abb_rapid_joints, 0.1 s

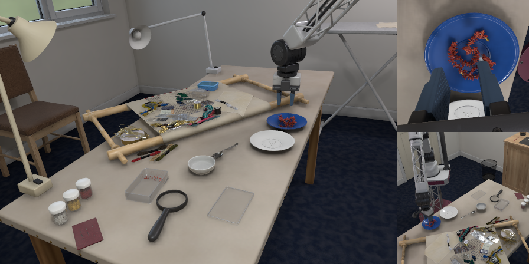R joints -10 25 22 87 0 45 47, 914 150 91, 0 0 -100, -61 -80 0, 35. Camera -68 787 540, 86 -25 -44, -31 -95 -7
MoveAbsJ [-9.6,25.4,21.8,87.2,-0.1,45.4,46.9], vmax, fine, tool0;
g_MoveTo 35.0;

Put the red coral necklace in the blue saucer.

MoveAbsJ [-10.9,22.5,21.7,89.2,-0.1,46.6,48.2], vmax, fine, tool0;
